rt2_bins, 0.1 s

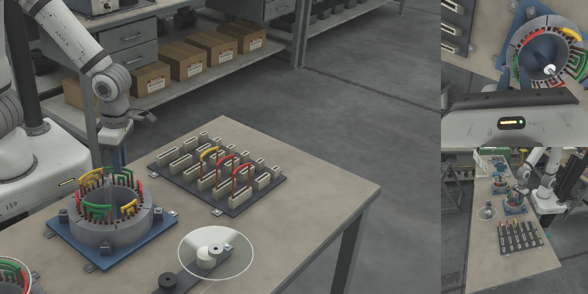R 361 174 980, -1 1 -100, 59 -81 -2, 19. Camera 1246 -345 1675, -60 59 -54, 68 73 3

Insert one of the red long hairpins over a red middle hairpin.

0 135 136 136 128 127 138 211
